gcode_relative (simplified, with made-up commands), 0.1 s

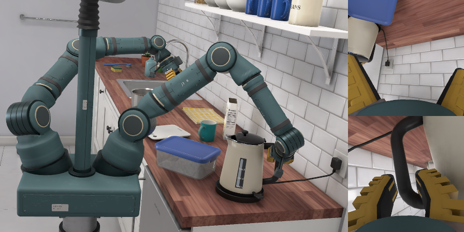R -19 -680 1079, 76 -23 -61, 29 96 -1, 27. L 407 -388 1229, -32 -57 -75, 86 -51 3, 87. Camera -1371 -18 1624, 94 -19 -28, -17 -98 10

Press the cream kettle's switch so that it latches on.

T1 G91 G1 X-3.6 Y7.7 Z-9.3 A-0.1 B0.9 C3.6 S14.8
T2 G91 G1 X-0.1 Y0.0 Z0.0
